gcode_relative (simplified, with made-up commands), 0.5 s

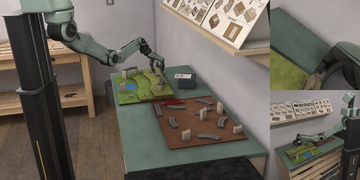R 451 671 85, 1 0 -100, 95 30 1, 19, tips 20 30 149, 20 83 150, 8 54 76, -14 51 67. Base. Camera 744 -1348 876, -21 88 -42, 98 20 -6

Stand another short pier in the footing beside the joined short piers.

G91 G1 X0.3 Y-1.0 Z-14.0 A0.3 B0.8 C-0.5 S3.6
